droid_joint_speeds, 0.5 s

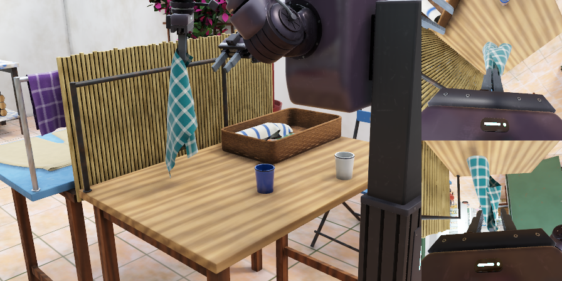R joints 109 50 -112 101 -26 43 72, 508 -34 356, -7 84 -53, -100 -8 1, 40. L joints 148 20 -132 99 -62 44 -158, 503 120 413, 10 0 -99, -64 76 -6, 2. Torso joints 796. Camera -588 998 583, 72 -63 -29, -67 -74 -5

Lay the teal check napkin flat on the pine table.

[-0.04, -0.34, -0.10, -0.32, 0.09, 0.31, -0.18, 0.64, 0.00, 0.00, 0.00, 0.00, 0.00, 0.00, 0.00, 1.00, 0.000]
